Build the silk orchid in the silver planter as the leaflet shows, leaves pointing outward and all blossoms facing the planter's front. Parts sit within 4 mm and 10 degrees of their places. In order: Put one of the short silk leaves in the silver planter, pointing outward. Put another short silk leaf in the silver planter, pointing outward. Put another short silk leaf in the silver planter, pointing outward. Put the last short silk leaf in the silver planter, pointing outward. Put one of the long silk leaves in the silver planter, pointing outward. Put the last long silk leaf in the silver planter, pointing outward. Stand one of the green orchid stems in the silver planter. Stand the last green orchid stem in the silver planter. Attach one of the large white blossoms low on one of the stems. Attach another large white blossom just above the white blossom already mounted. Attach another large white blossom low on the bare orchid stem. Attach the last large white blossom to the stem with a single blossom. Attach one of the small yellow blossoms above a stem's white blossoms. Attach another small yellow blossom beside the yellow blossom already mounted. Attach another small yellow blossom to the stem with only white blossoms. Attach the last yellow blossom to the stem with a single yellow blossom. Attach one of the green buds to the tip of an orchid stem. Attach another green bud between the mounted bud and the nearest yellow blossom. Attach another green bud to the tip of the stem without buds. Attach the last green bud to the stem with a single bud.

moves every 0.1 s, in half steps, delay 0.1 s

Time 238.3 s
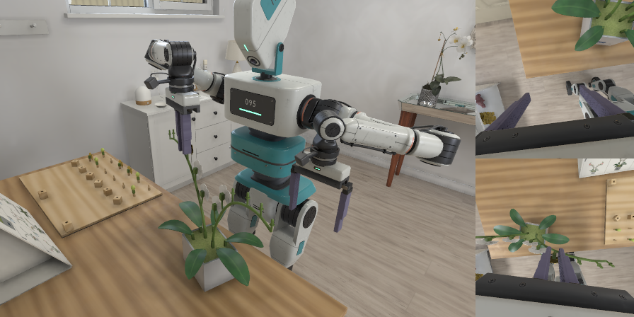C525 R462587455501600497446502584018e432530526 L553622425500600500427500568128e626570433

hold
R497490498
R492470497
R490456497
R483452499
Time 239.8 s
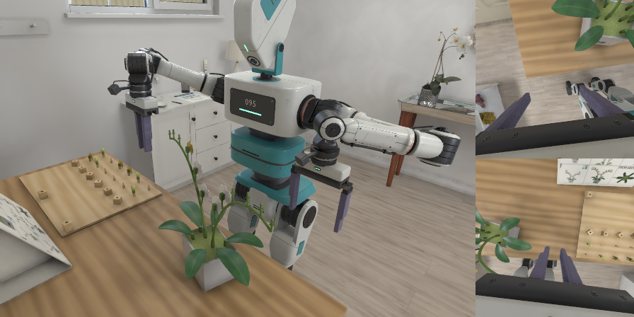C525 R420602486499600497431502573028e410543563 L553622425500600500427500568128e626570433

R419570579502492501500
R421570580502492501500
R421570580500490503500
R421570580500490503500e504540576
R422570581499492502500e511532571
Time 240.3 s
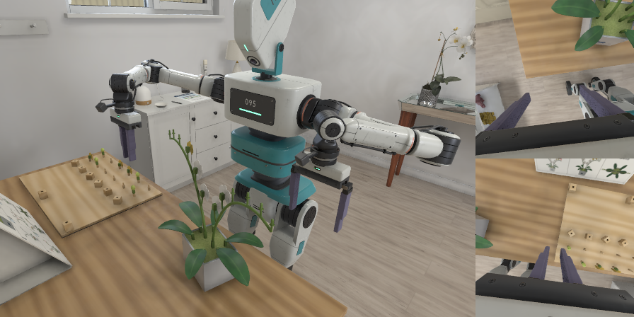C525 R397622508498600497425501566028e408556585 L553622425500600500427500568128e626570433

R422570581499492502500
R422570581500492503500
R422570581502492501500
R427566578
R436560570500498503500
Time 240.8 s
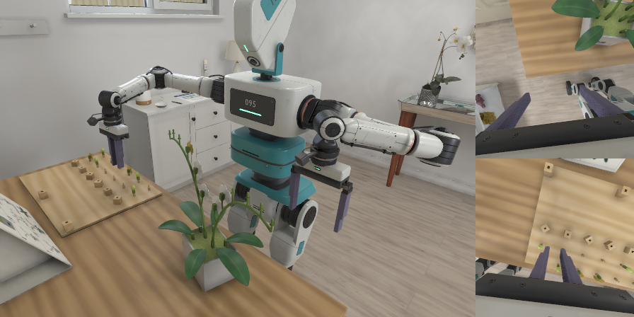C525 R376641530498600496421501561028e411564599 L553622425500600500427500568128e626570433

R449548554500498503500
R462534539
R477520523
R490506510
hold
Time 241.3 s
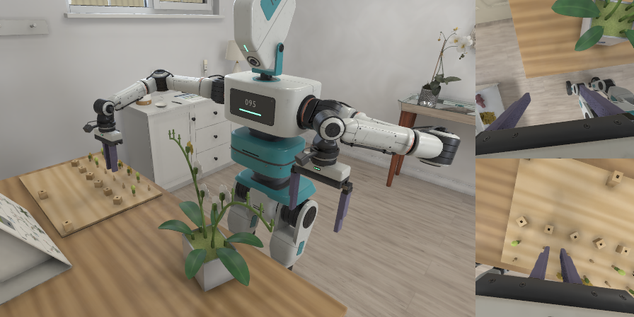C525 R367649540497600496420500560028e412567602 L553622425500600500427500568128e626570433

hold
R501500498
hold
B500500499
B500500489
B499500472
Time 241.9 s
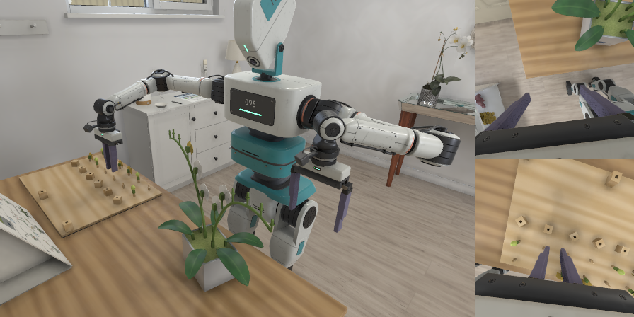C525 R367649540497600496420500560028e413567604 L553622425500600500427500568128e625570432

R500500503 B498500459
R499500504 B498500458
B499500468
R500500497
R501500496
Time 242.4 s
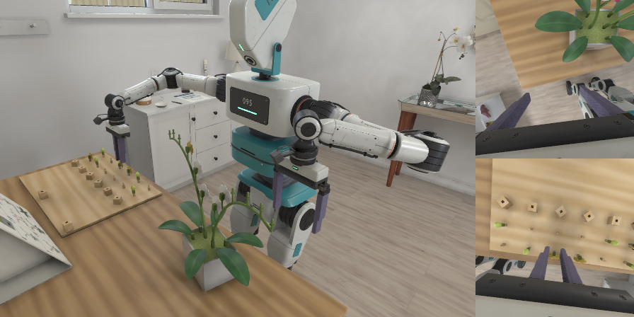C525 R369649563496600497429500570028e422567619 L539622425500600500437500577128e612570422

hold
R500500500
hold
hold
hold
R504520505
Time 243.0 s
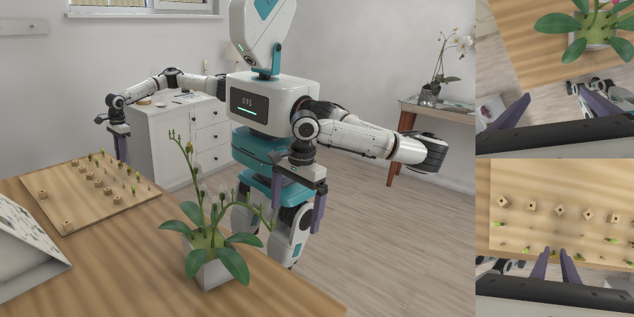C525 R369649562496600497428500570028e422567618 L539622424500600500436500577128e613570423

R507542508
R509560512
R510564510
R508554509
R505536506
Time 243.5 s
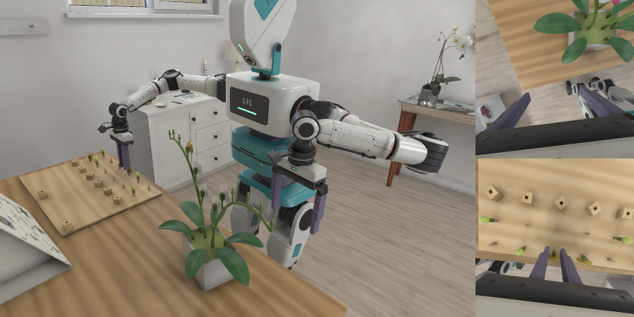C525 R371662564497600497428500570028e422570618 L539622424500600500436500577128e613570423

R503518502
hold
hold
R498498499500500500472
hold
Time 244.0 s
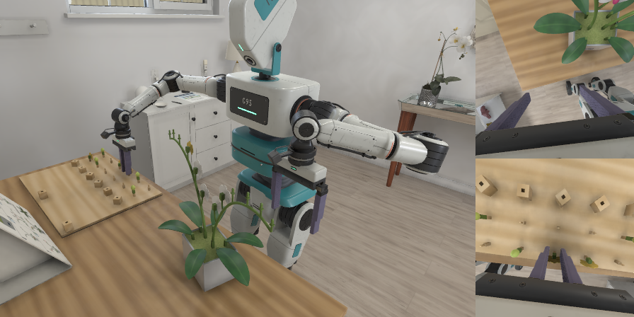C525 R372666564497600497428500570028e422571618 L539622424500600500436500577128e613570423

hold
hold
hold
hold
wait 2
R502482501
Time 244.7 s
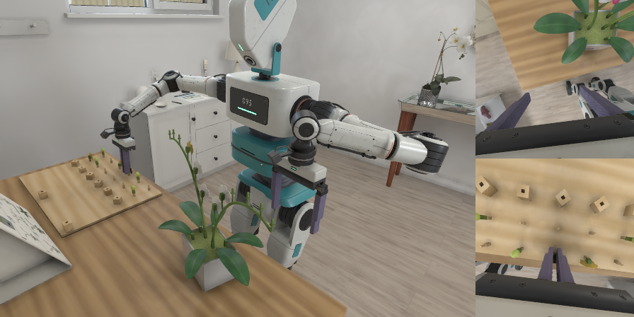C525 R372665564497600497428500570009e422571618 L539622424500600500436500577128e612570423

R502460501
R501442498
R508430493
R517412481501502498500
R529400469
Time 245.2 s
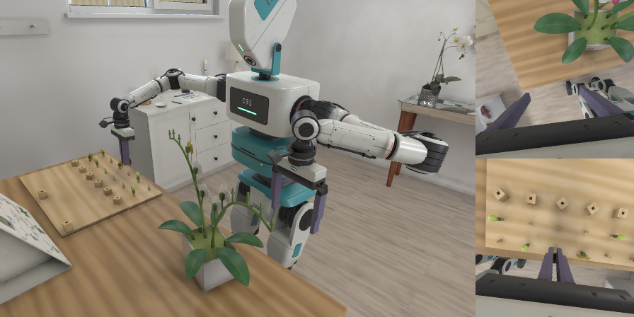C525 R374648562496600497429500570009e424568621 L539622424500600500436500577128e612570423

R542396459501504498500
R551398451500506497500e494474488
R557404443500506497500e487468477
R562410436
R565416432502504497500
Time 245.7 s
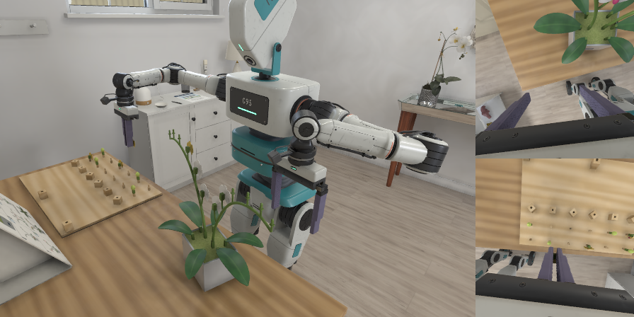C525 R388621549496600497432500573009e422561618 L539622424500600500436500577128e612570423

R568418428501506496500
R569422427500506497500
R569426427
R573430425501504498500e484448435
R573432422500506497500e489442429
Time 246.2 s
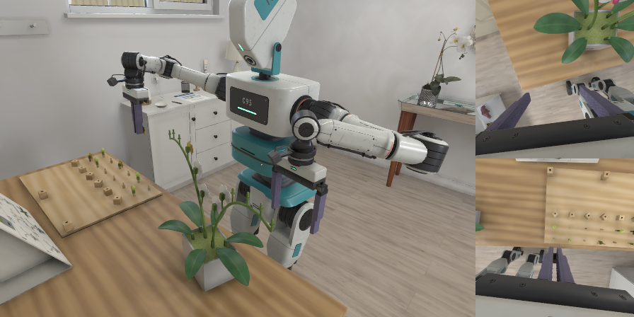C525 R407600529497600498435500576009e417550603 L539622424500600500436500577128e612570423

R574434421500506497500
R575438419500506497500
R576444417
R577448416498504499500
R579450414498506499500e522448409
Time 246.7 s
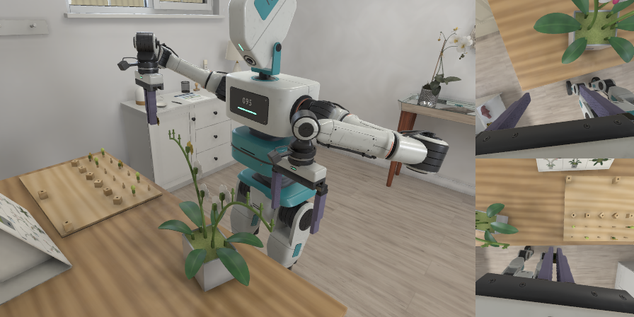C525 R428583507498600498439500579009e417536579 L539622424500600500436500577128e612570423

R580454413498506499500e531450408
R580462410498506499500e538458405
R578470409500506497500e542466403
R574480411500506497500
R566492417498506499500
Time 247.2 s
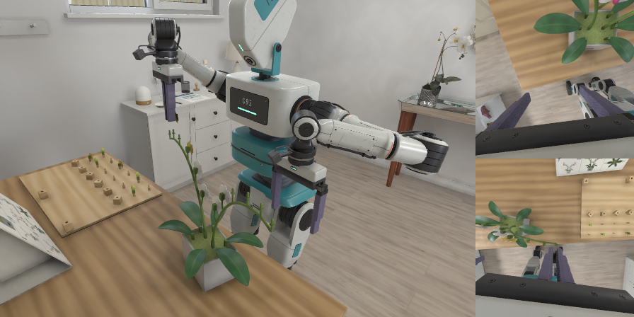C525 R450574482500600499444500583009e429525553 L539622424500600500436500577128e612570423

R550506432497506500500
R531518450
R512520471498502499500
R500516487
hold
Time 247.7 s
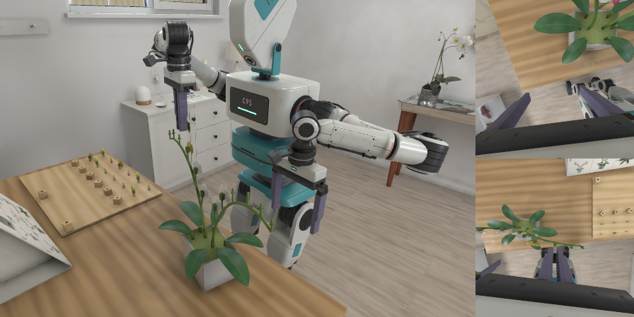C525 R457577471500600499447501585009e434525541 L539622424500600500436500577128e612570423

hold
R500500500
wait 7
R497500498
R492500497
R489502494
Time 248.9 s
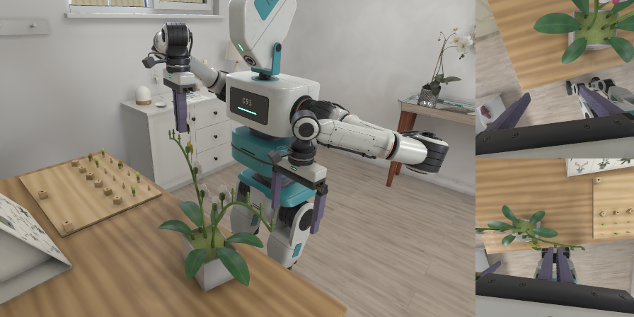C525 R457577470500600498447501585009e434525541 L539622424500600500436500577128e613570423

R489502494
R491502495
R491502495
R492502494
R494506495
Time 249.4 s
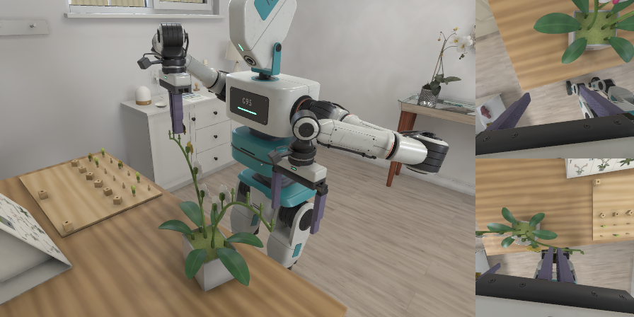C525 R454578469500600499447501585009e434526540 L539622424500600500436500577128e613570423

R495508496
R498510499
R500508500
R500506500
R500508500
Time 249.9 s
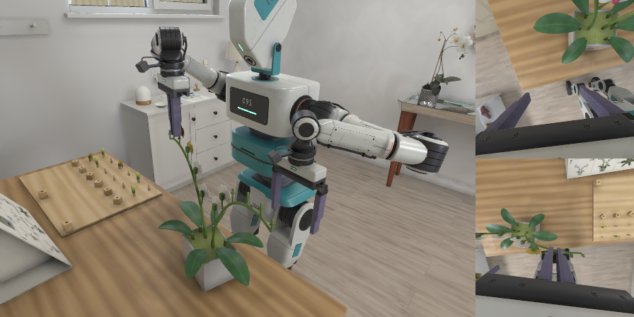C525 R453580468500600498447501585009e433527540 L539622424500600500436500577128e612570423

R500510500
R500510500
hold
hold
hold
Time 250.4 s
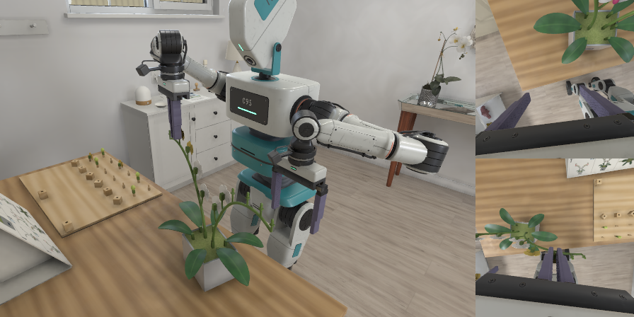C525 R453582468500600499447501585009e433528540 L539622424500600500436500577128e613570423

R500500500500500500510
R500500500500500500507
hold
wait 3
R498494499
R494476498
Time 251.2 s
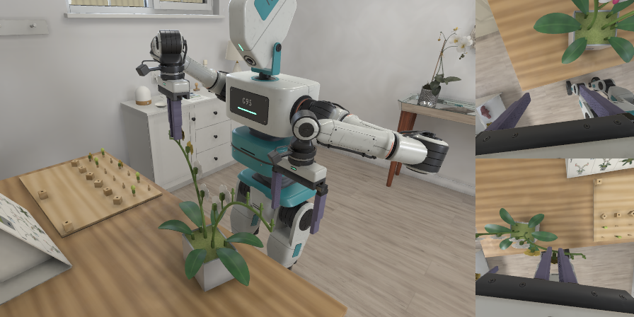C525 R453582468500600499447501585016e433528540 L539622424500600500436500577128e613570423

R490460497
R486452499
R477460510
R460484532500498500500
R442508556500496500500
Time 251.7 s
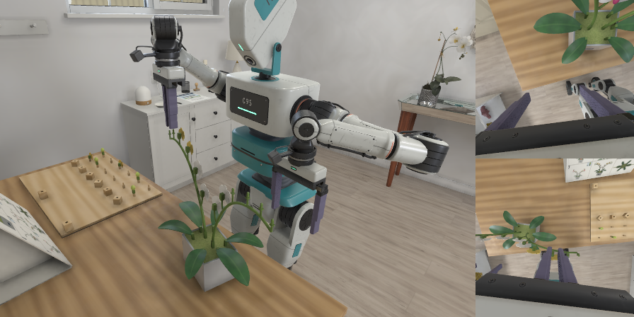C525 R449572469500600498447501585016e433525543 L539622424500600500436500577128e613570423

R427526572499494502500
R421536583499494502512
R420542587502494501500e455528594
R419544589502494501500
R420546587502494501500
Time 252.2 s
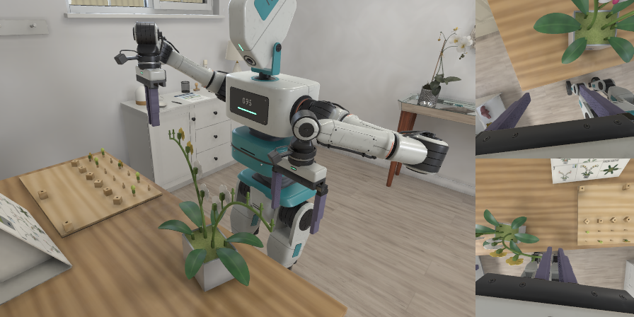C525 R428580490499600498442502582022e420533567 L539622424500600500436500577128e613570423

R420548587502494501500
R420548587502496501500
R422550589502496501500
R423550587502494501500
R423550587e504536576
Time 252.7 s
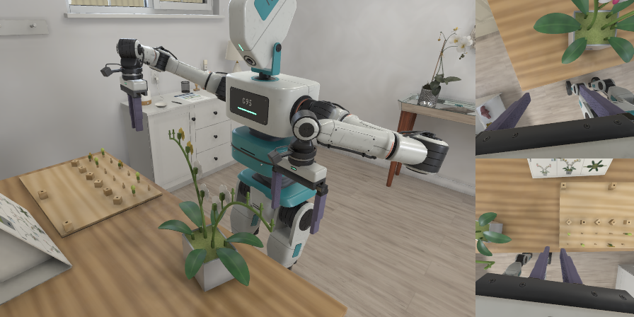C525 R406594514499600497438501579028e415546591 L539622424500600500436500577128e613570423

R423552587502496501500
R423552587500496503500
R424554585499496502500
R424556585500496500500
R426558587502494501500
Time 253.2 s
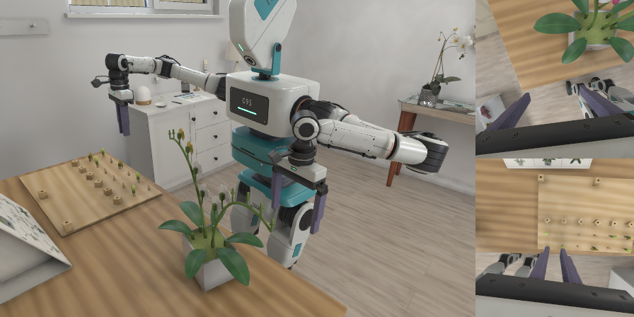C525 R385609538498600497435501576028e418556608 L539622424500600500436500577128e613570423

R427560585500494503500
R427562585500496503500
R430566585500496503500e510518523
R432570582500494503500e508514516
R439572576500494503500
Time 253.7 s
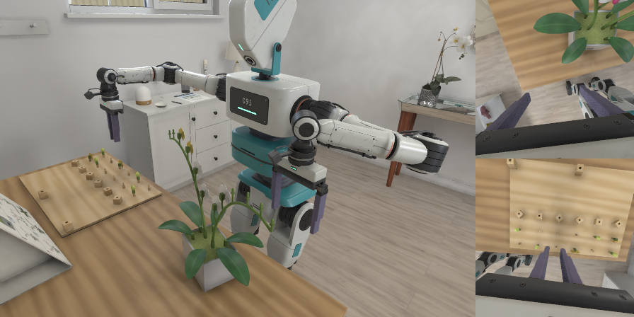C525 R365626561498600497431501572028e421562615 L539622424500600500436500577128e613570423

R446576570500496503500
R459576557500496503500
R475566539
R489550521
R497532510499500502500
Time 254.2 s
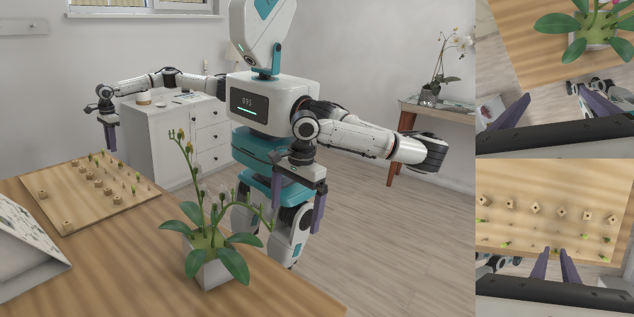C525 R354646577497600497428500570028e420567615 L539622424500600500436500577128e613570423

R500518503
hold
R501502498
hold
hold
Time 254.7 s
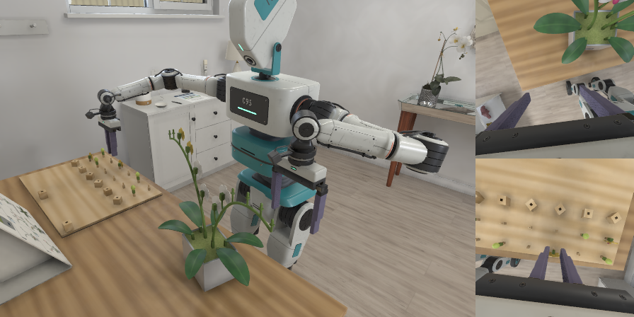C525 R354649578497600497428500570028e421568616 L539622424500600500436500577128e613570423

R503520502
R506542505
R507558508
R508564509
R507554508
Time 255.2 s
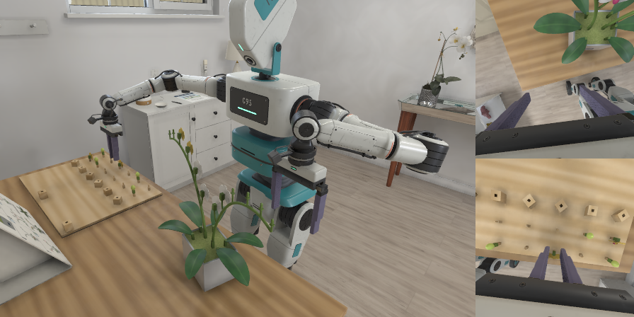C525 R355659579497600497428500570028e420571615 L539622424500600500436500577128e613570423

R505536504
R502518501
hold
hold
R502498501500500500472
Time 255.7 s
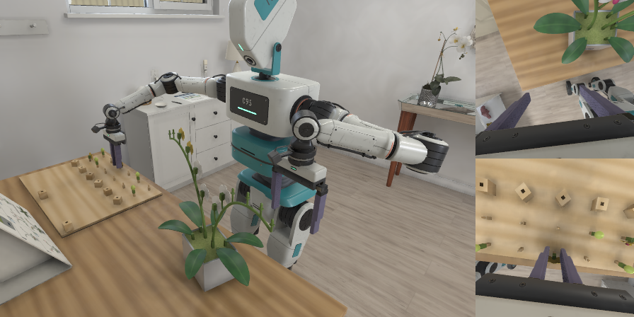C525 R356666580497600497428500570028e420572615 L539622424500600500436500577128e613570423

hold
R500500500
hold
hold
hold
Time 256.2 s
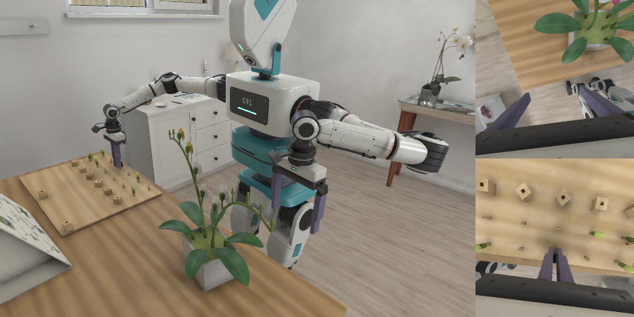C525 R356666580497600497428500570009e420572615 L539622424500600500436500577128e613570423

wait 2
R500480500
R501458498
R505438494500506500500
R511426483503518500500
R524414463501536498500e507476508
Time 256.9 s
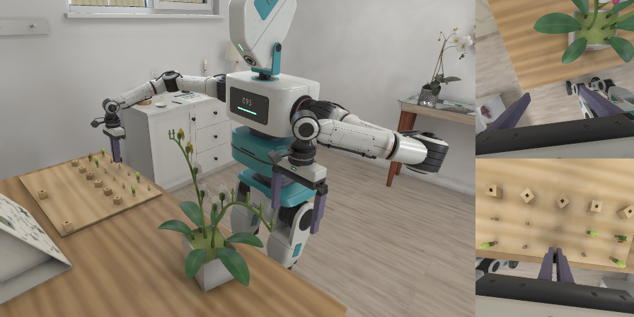C525 R356655579496600497431500572009e422569618 L539622424500600500436500577128e612570423

R536406444501552498500e503474502
R544404433502560497500e498476493
R549408424502560497500e492478484
R552410419502558497500e485472471
R553412417501558496500e481470463
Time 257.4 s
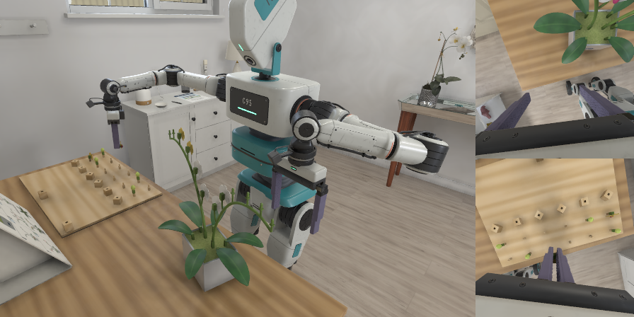C525 R367630562496600500474499597009e421562616 L539622424500600500436500577128e612570423

R553414417500558497500e482462458
R553418417500554497500e483460454
R549426424500542497500
R542436436500530497500
R531452453500516497500
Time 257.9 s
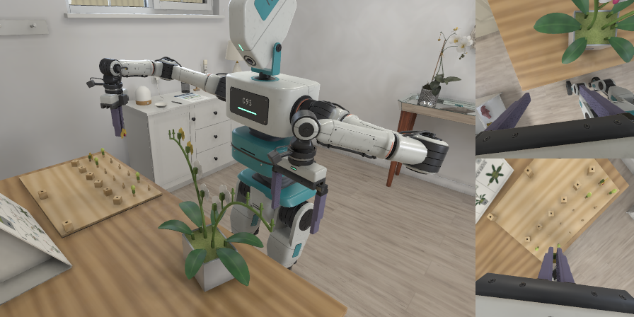C525 R382608541498600502521499598009e417553604 L539622424500600500436500577128e612570423

R520468467498506499500
R509484482500502500500
hold
hold
hold
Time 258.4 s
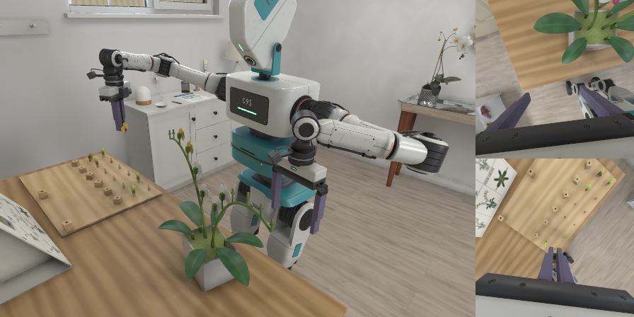C525 R385602535499600502526498597009e416551600 L539622424500600500436500577128e612570423

hold
hold
B500500504
B500500512
B500500521
R502500497 B500500529
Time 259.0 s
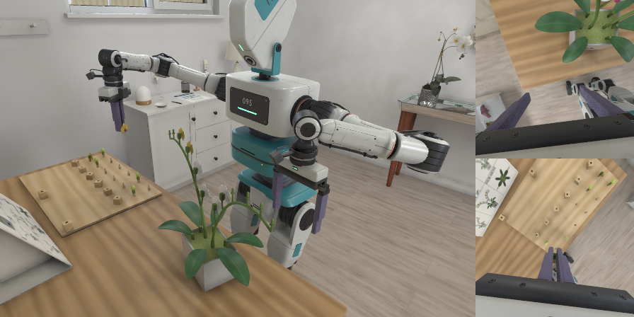C525 R385602531499600502523499597009e414551596 L542622425500600500434500575128e616570425

B499500537
L503500500 B499500544
B499500551
B500500557
R500500497 B500500563
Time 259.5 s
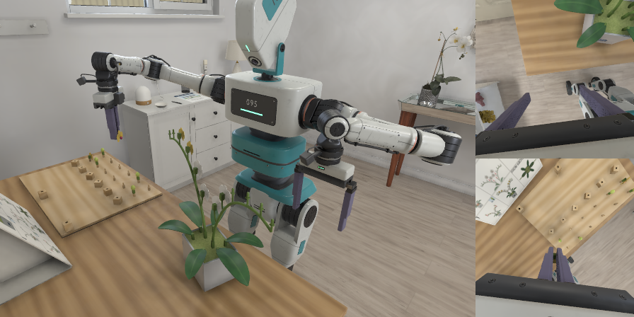C525 R389602507498600502507498600009e406551574 L561622427500600500423500564128e635570442

B499500568
B499500573
L502500501 B499500576
B499500579
B499500581
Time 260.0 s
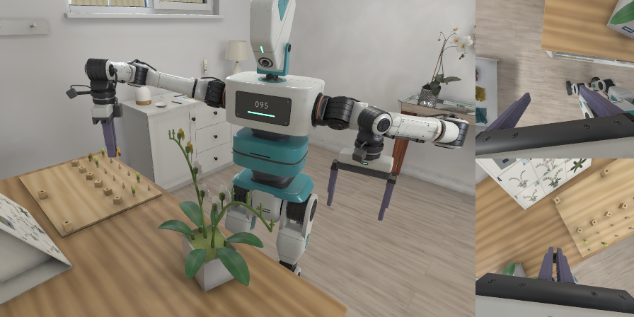C525 R403602468498600501480498598009e401550536 L590622438500600500409500540128e659571474

B499500582
B499500581
B499500580
B499500579
B499500577
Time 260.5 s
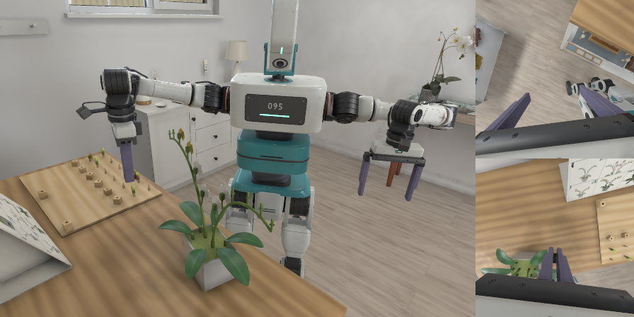C525 R432602431498600501451498587009e409550496 L618622460500600500401500510128e673571515

R500498500498500499500 B499500573
B499500568
B499500563
B500500558
B500499552
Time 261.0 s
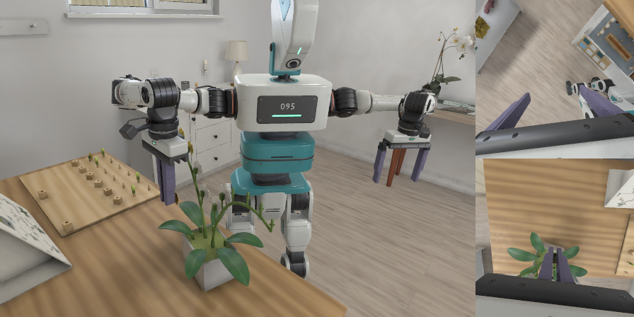C525 R463602408498600500430499571009e424551466 L636622485500600500401500484128e675571551

B499500545
R497502500 L498500499 B499500537
B500500529
B500500521
R497500500 B500500513
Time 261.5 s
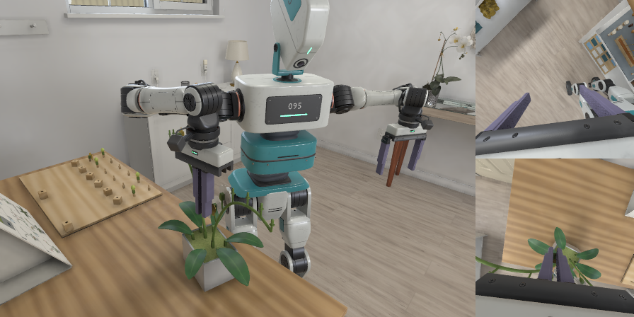C525 R483602399498600499420499560009e434551452 L643622501500600500405500470128e672570569

L498500499
hold
hold
hold
R500500500
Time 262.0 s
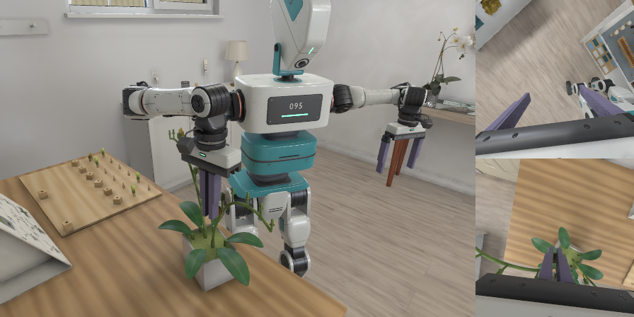C525 R485602399498600499419499559009e435551451 L643622502500600500405500468128e672570570

hold
hold
R502486491500504500500
R503470482500510500500
R502448484500518500500
R500430490500524500500
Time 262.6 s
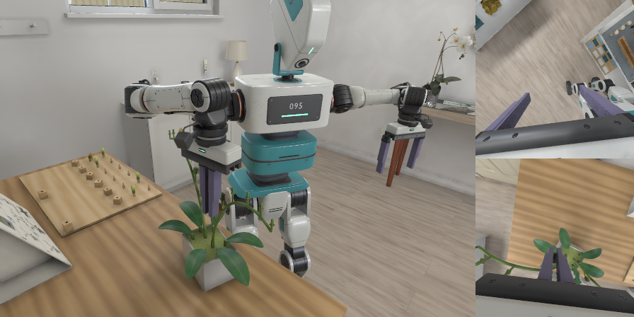C525 R485595396498600500424499565009e438548450 L643622502500600500405500468128e672570570

R508424503500524500500e522462497
R522432514500524500500e522454504
R540452523500524500500e524448508
R552472530502522501500e524458506
R552492527503518500500e521478499
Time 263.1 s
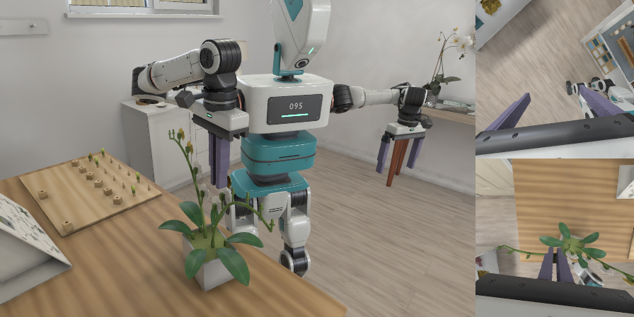C525 R493580400498600500441499580009e444536450 L643622502500600500405500468128e672570570

R545508520501516498500
R527514511
R510514503
R503508500501502498500
R500502500
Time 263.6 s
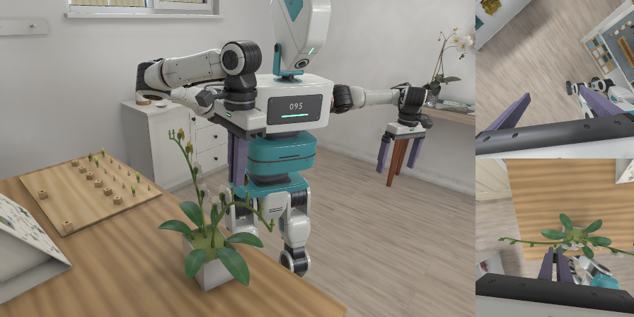C525 R500582403499600501447499585009e446536449 L643622502500600500405500468128e672570570

R500500500500500500500
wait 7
R497500498
R491500495
R489502494
R489502494
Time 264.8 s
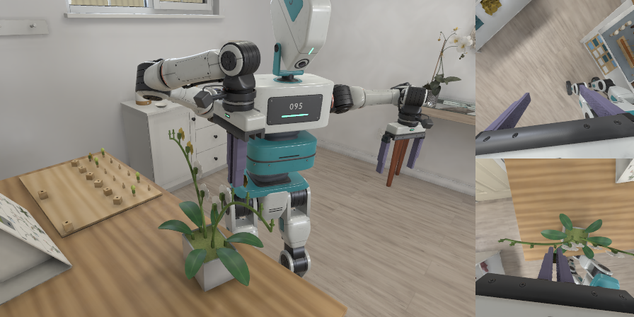C525 R498582402499600501447499585009e445536450 L643622502500600500405500468128e672570570

R492502494
R492502494
R491504495
R492508497
R497510498
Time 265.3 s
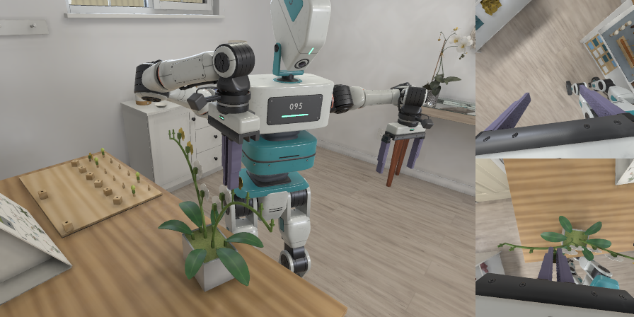C525 R496583401499600501447499585009e444537450 L643622502500600500405500468128e672570570

R498510499
R500508500
R500506500
R500508500
R500510500
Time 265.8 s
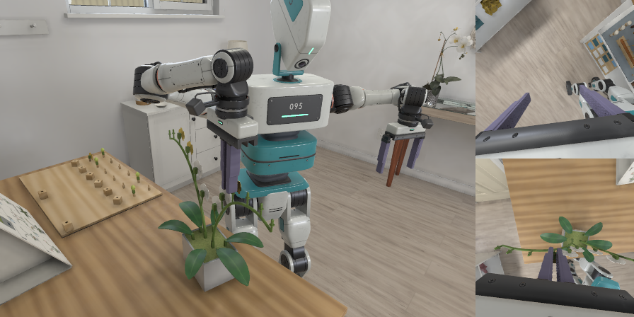C525 R496586401499600501447498585009e444538450 L643622502500600500405500468128e672570570

R500510500
hold
hold
hold
R500500500500500500510
R500500500500500500507
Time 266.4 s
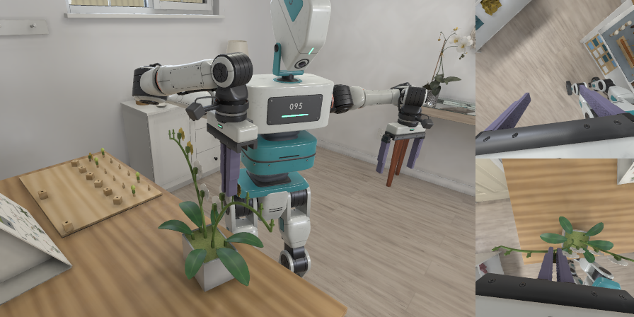C525 R496587401499600501447499585009e443539450 L643622502500600500405500468128e672570570

hold
hold
R498494499
R495478496
R494462495
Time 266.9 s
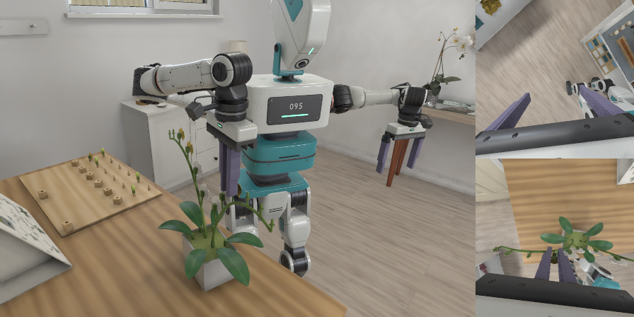C525 R495585400499600501447498585016e444538450 L643622502500600500405500468128e672570570

R489452494
R482458494500496500500e507472510
R469478494499490502500e495478516
R454504495499484502512e476502514
R437534497500478500500e457526517
